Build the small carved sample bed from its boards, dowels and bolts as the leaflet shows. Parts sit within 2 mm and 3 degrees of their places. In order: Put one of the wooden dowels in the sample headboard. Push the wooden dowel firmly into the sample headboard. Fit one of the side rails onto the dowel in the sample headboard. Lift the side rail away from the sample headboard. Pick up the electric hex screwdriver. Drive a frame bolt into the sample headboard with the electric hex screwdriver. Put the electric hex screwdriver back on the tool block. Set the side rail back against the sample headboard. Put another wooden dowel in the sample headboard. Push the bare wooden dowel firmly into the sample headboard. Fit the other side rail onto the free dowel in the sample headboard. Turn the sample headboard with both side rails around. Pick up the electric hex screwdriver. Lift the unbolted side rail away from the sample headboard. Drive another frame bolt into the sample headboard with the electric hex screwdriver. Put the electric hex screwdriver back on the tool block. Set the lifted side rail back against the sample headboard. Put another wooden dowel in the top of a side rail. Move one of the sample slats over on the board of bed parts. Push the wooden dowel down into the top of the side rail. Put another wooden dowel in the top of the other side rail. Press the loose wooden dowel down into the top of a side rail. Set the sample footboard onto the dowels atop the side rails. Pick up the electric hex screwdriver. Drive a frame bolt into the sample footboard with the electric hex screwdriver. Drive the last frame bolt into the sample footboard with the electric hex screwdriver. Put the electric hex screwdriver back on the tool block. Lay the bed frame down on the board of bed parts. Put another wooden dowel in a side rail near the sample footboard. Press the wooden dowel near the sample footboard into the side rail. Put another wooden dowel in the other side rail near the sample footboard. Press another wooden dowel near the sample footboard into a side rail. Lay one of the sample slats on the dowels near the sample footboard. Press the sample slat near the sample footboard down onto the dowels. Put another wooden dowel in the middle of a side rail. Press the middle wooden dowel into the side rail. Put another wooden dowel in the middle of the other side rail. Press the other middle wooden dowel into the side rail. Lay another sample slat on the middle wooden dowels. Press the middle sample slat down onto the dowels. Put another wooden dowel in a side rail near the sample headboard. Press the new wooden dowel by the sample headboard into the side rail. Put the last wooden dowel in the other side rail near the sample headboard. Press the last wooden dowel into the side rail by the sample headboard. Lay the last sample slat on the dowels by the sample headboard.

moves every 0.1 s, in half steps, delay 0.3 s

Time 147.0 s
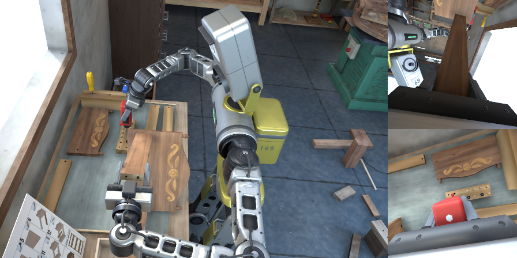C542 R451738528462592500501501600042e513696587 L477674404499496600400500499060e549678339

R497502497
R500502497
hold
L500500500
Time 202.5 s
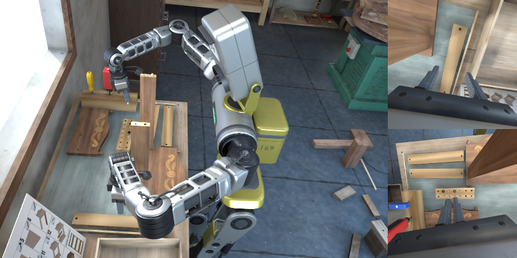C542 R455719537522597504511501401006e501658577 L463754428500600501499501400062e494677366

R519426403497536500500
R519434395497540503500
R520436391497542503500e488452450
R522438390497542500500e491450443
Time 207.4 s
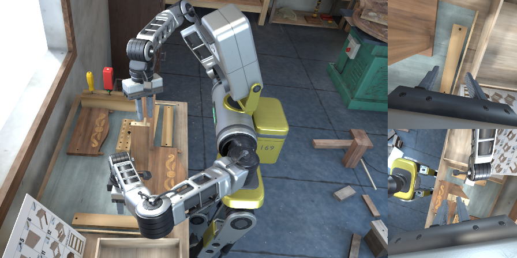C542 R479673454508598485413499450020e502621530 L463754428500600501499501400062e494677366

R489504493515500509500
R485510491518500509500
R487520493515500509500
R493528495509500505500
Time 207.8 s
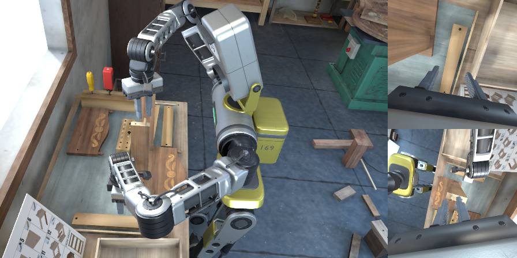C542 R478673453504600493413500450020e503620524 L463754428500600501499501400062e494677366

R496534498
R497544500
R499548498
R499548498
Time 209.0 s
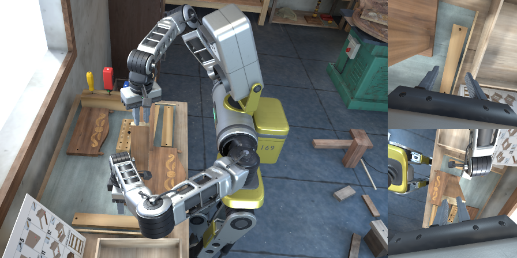C542 R476678452501600501413501450020e502621519 L463754428500600501499501400062e494677366

hold
hold
R497498500500500500540
R497492503500500500540
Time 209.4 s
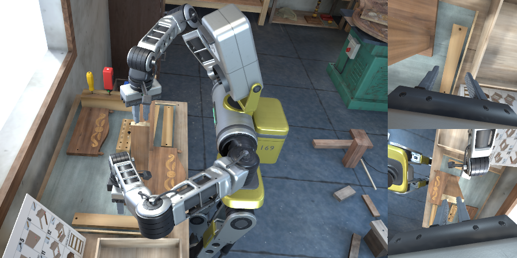C542 R476675452500600500413500450020e503620519 L463754428500600501499501400062e494677366

R495488509501498502532
R486488527503494503500
R474496547502490506500
R458514572503484507500
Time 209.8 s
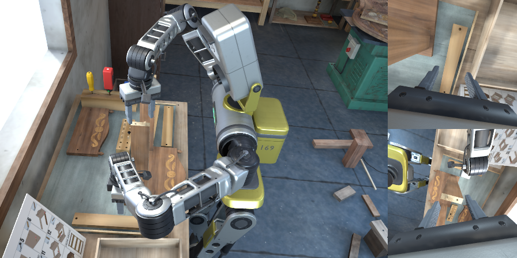C542 R475673454499600501414500449070e503620519 L463754428500600501499501400062e494677366

R448532588506478511500
R444540596507476512500
R442542598507478512500
R442546598508478509500e498520568
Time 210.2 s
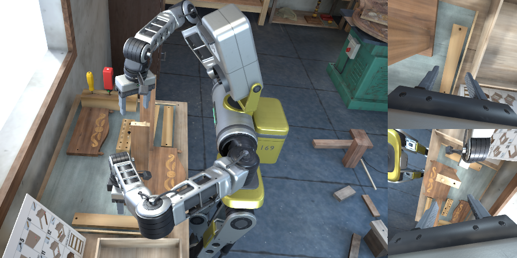C542 R465678470492600504422496437070e502621531 L463754428500600501499501400062e494677366

R444548596508478509500
R447554591507478512500
R449562587507480512500
R450568584506480511500
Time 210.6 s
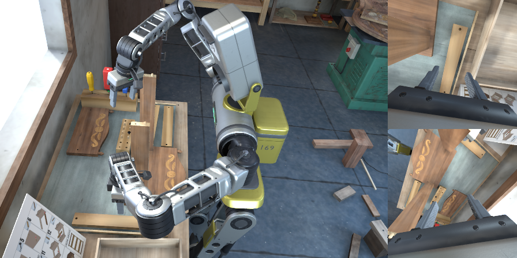C542 R454687489485599506433494426070e501626547 L463754428500600501499501400062e494677366

R451574583505480509500
R453576582506482511500e495556555
R453574579506482511500e496560552
R453574579506482511500e497568554
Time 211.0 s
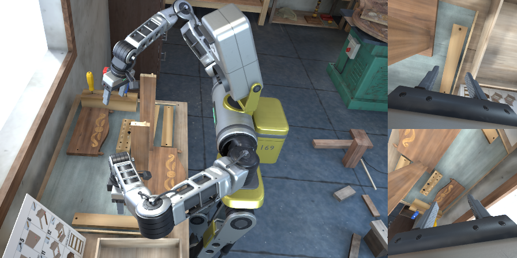C542 R442702509476597507446493416070e500635560 L463754428500600501499501400062e494677366

R451574580506482511500e502568550
R451574580506482511500e505570545
R453574582506480511500e507566538
R453572582506480511500
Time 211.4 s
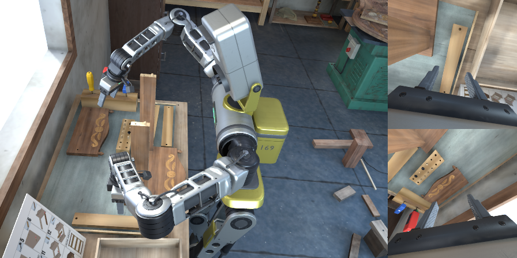C542 R430721529466594507461493408070e500650572 L463754428500600501499501400062e494677366

R453572582506482511500e506554523
R450572581506482511500e506558521
R450572581506480511500
R450570581506480511500
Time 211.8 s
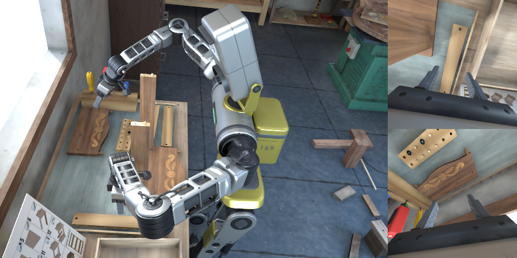C542 R421735544459591506474495404070e501663579 L463754428500600501499501400062e494677366

R451568580505480509500
R454564573505482509500
R459558564503484510500
R468542546502488509500
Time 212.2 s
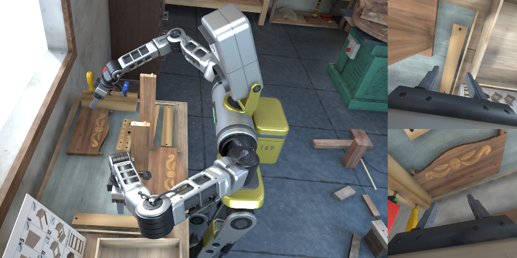C542 R409753565452588503491498400070e500675580 L463754428500600501499501400062e494677366

R480526529502494506500
R489510512
hold
R499500498500500500500
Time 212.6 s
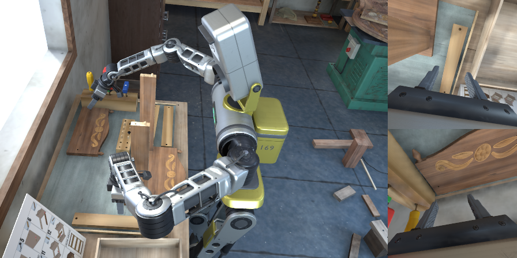C542 R404761574447585501499500400070e498684577 L463754428500600501499501400062e494677366

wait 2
R500502500 L500502500
R500510500e499508498 L500510500e500510500
R500526500e499522498 L500526500e500524500
R500538500e499534498 L500538500e498536501
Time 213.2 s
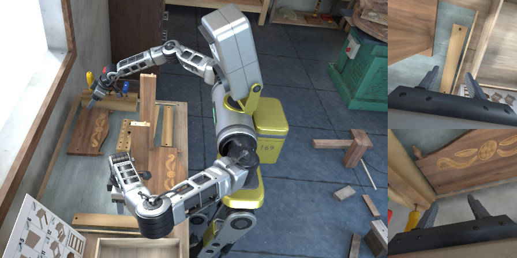C542 R403762575447585501499500400070e497684577 L463754428500600501499501400062e494677366

R500536500e498536501 L500536500e498538501
R499526498e501530502 L500526500e500530500
hold
hold
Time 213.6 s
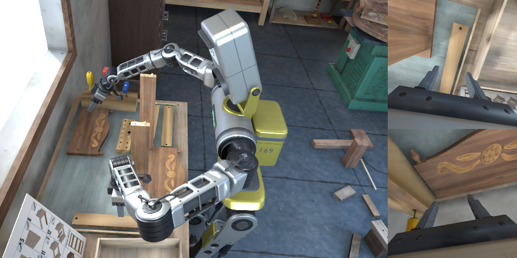C542 R403768575447585501499501400070e497691576 L463761428500600501499501400062e494684367

hold
hold
hold
R500516500
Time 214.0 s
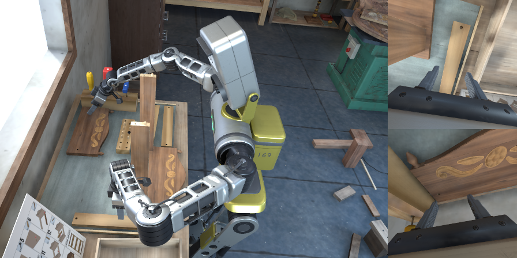C542 R403770575447585501499500400070e497693577 L463763428500600501499501400062e494686366

R498532501
R497542500
R497544500498498501500
R500534500
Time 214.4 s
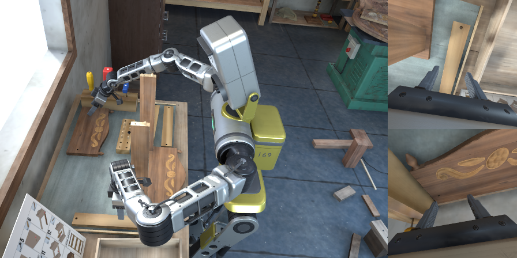C542 R403774575447585501499500400070e496695575 L463763428500600501499501400062e494686366

R500520500500500500500
R500518500
R502518499
R503518488501498494500
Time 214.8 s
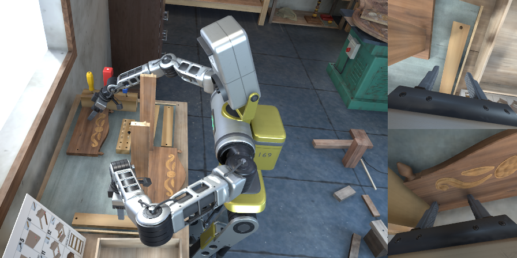C542 R402779575446584500500500400070e495699573 L463763428500600501499501400062e494686366

R507520474500498490500
R513520446500496487500
R520520425501494482500
R524522414501492476500
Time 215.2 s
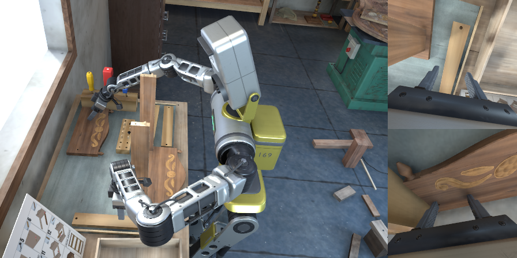C542 R403779572449586500500500400069e495699573 L463763428500600501499501400062e494686366

R527522409501492476500
R527522406501492476500
R527522406503492475500
R527522406503490475500
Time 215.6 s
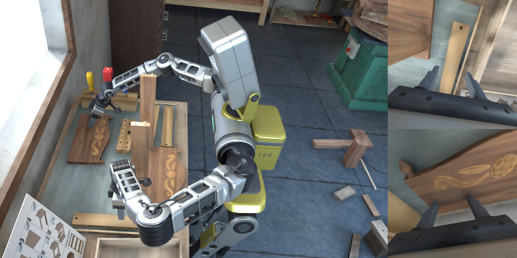C542 R407779554461592498504500400069e491695569 L463763428500600501499501400062e494686366

R527520406503490475500
R527520412502492478500e469502445
R523520423502494480500
R519520441502494483500
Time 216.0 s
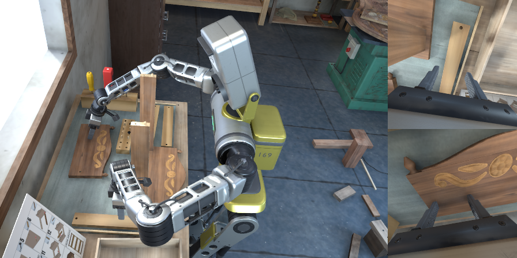C542 R411780535476597498510500400070e485694560 L463763428500600501499501400062e494686366

R516518459501496489500
R512518477
R507518489499498496500
R506518495
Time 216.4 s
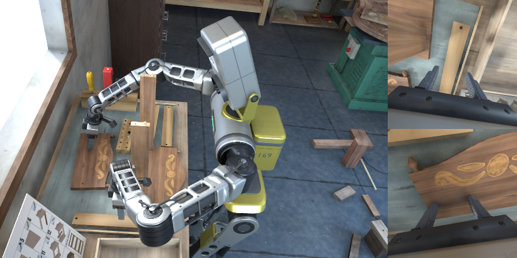C542 R413780525485599498512500401070e481694552 L463763428500600501499501400062e494686366

hold
R506516495499498498506 L497502503500498500514
R506510495 L488504510500486500500
R506500498499500498500 L474506518499470498500
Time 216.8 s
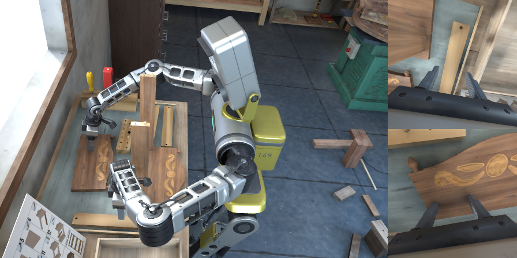C542 R414780525486599498513500401070e481694551 L463763428500600501499501400062e494686366

R505482503499504498500 L457508532499446498500
R501464507499512498500 L441508545500424500500
R499460518497532497500 L430512554500410500500
R501468527496554495500 L424514559498402501500
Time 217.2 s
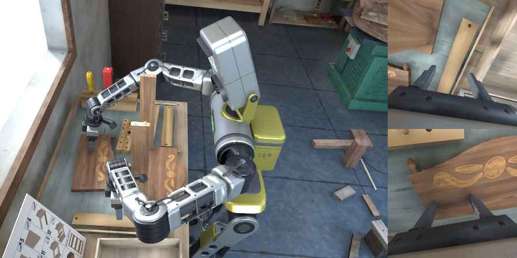C542 R414779524486599498512500401076e481693552 L457764432500600500523500403076e490687372

R503480542495578494500 L422514560498400501500e465516587
R503486552494596492500 L422512560498400501500e471516592
R503492554495606491500 L427512556498406501500e480518593
R503494554494608489500 L435512550501416502500e486518588
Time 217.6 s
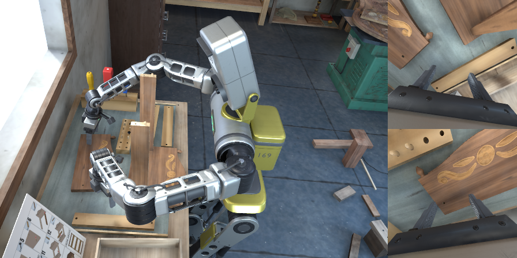C542 R415772530489599500472497404076e482688555 L441767445501600500582499443076e482691389

R502494550494602492500 L452508536501438502500
R502496544495590494500 L469506522498460501500
R502496532496566495500 L483502511498480501500
R502498522497544497500 L494502502
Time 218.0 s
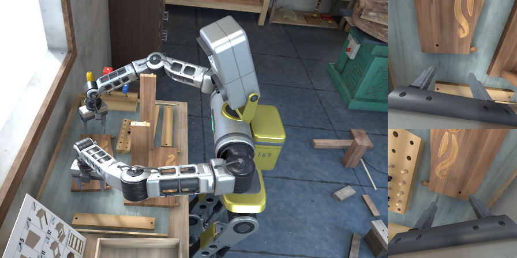C542 R415770542497600501411498454076e482689556 L427769455501600500600499502076e478695408

R500498510499522498500
hold
hold
R500514500 L500514500501500502500
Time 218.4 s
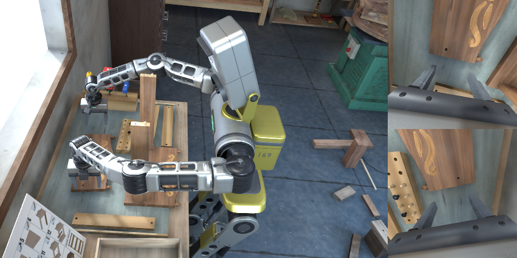C542 R415769547500600500401500489076e483689556 L425769457501600499599499511076e478696412

R502528499502500499500 L499528498
R502542499 L499540498
R500550497 L500546500
R500548497 L501546502
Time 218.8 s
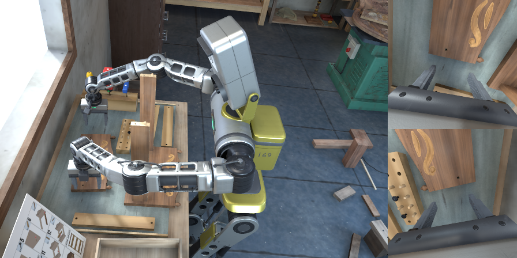C542 R415772547500600500401500489076e482691555 L425773456500600500599500511076e478698412

R501538494 L498538504
R500526487 L499526511
R502516483500500500500 L498516517
R502508480 L498506520
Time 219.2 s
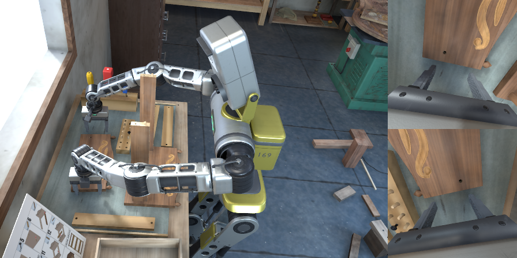C542 R416782546500600500401500489076e481698551 L425782457500600500599500511076e479704416

R502502480 L498500520
R502500480 L498500520
R502500478 L499500524504500502500
R503500475
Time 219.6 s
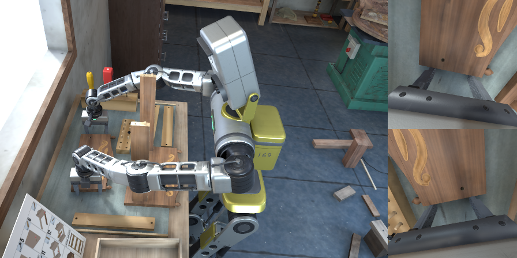C542 R416784544500600502401500490076e481699550 L424784459500600498599500511076e480705421

hold
hold
R500492474 L502490524
R500480474 L502478524
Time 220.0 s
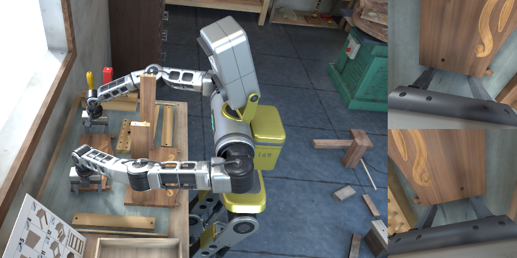C542 R416784544500600503401500490076e481699550 L424784459500600498599500510076e480706422

R500458474 L502458524
R503442475 L502440524
R503432475 L503428523
R504426473 L505420522
R508414475 L508412519
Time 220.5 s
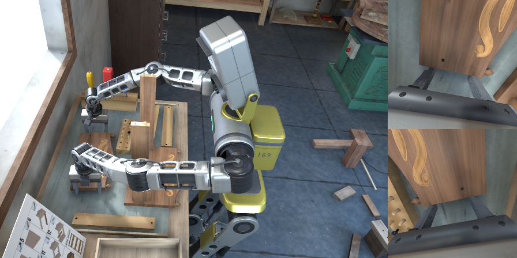C542 R416778544500600503401500490076e482693553 L424779459500600498599500510076e479701419

R511406476e508436517 L511404520506500501500
R514400476 L515398519
R517398473 L517394517
R518396475494500499500 L518392516
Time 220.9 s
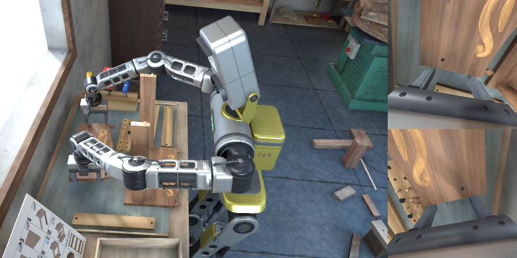C542 R417762544500600503401500490076e484682558 L425762459500600498599500510076e477691412

R518394475 L517392515506502501500
R517392476 L518392513
R517392476494500499500 L518394513
R518394478 L518394513
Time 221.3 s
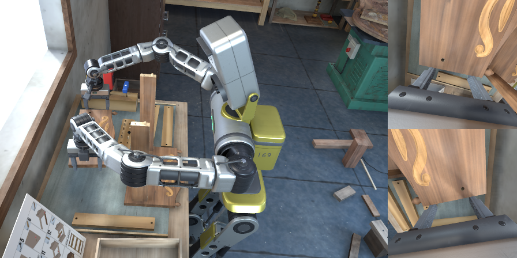C542 R420741543500600503400500490076e488670563 L428741458500600497600500510076e478679407

R518394478 L518394513
R517394479 L518392513506502501500
R517394479 L519394511
R518394481 L519394511
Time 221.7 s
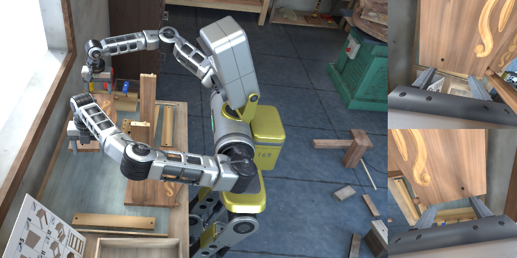C542 R424719542500600502400500491076e492660564 L431719458500600498600500510076e480668406

R518392481 L519394511
R518392481496502501500 L519394511e526440523
R521394481 L519396508e533432528
R523400481 L522400508504502502500e534440529
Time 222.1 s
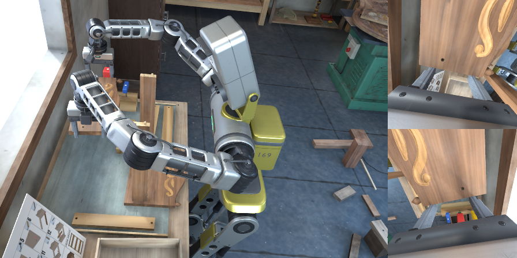C542 R427697542500600502400501491076e495652561 L435696457500600498600500509076e483658407

R529408479 L529408507504504502500e532448523
R547428475496502498500 L544430503e535450495
R567448472497504500500e543466522 L561452500503506500500e541448467
R589472470497504500500e559474545 L579474496e549448446
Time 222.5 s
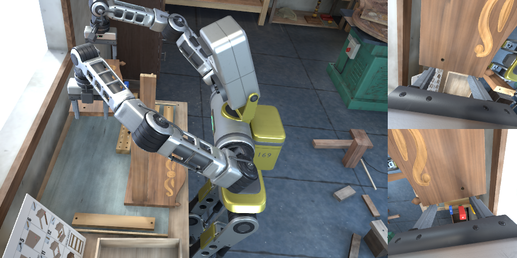C542 R431675541500600502400500492077e497644557 L438675456500600499600500509076e490645412

R602488467497506500500 L592488493504506502500e557450434
R608496465 L596498492506508501500e560458434
R608496465496506498500 L595500490504508499500
R601496466494506499500 L591500491
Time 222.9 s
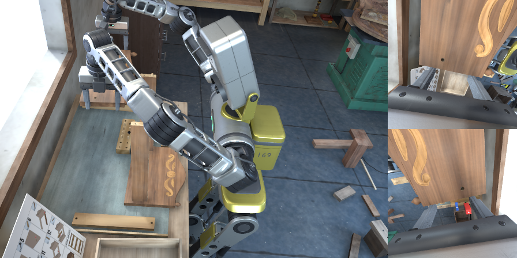C542 R450667537500600502400500494077e509640566 L455667452499600498600501506076e500634401

R590498469 L583498495504506499500
R568498473497504500500 L561498500
R545498479 L541498503504504499500
R522498482 L522498508
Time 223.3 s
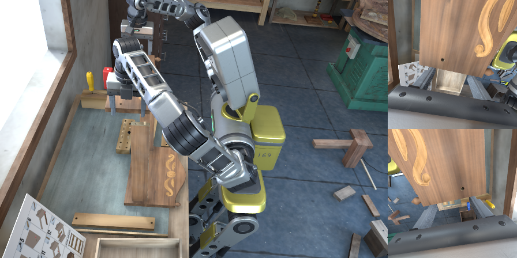C542 R469667533500600502400500497077e521641575 L471668448500600498600500503076e511630389

hold
hold
hold
R503504488 L503504513
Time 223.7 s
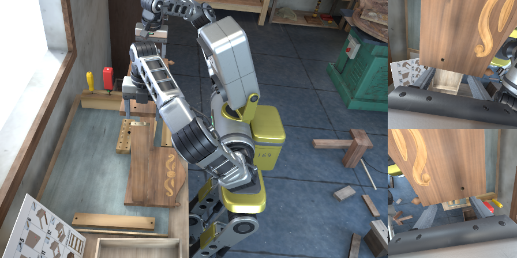C542 R477668531501600502400501499077e523641577 L478668446500600498600500501076e513629386

R503512488494502499500 L503512513
R503522488 L503520513504504502500
R504530486496502501500 L503526513
R504530486496502501500 L504528512
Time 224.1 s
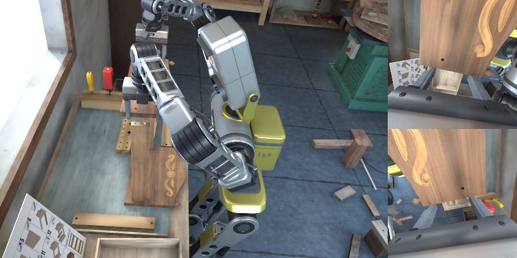C542 R478669531501600502400501499077e524642578 L478670446500600498600500501076e512630385

R504524486 L506524513
R503518488 L503516513
R500512487 L503510513
R500506487 L503506513
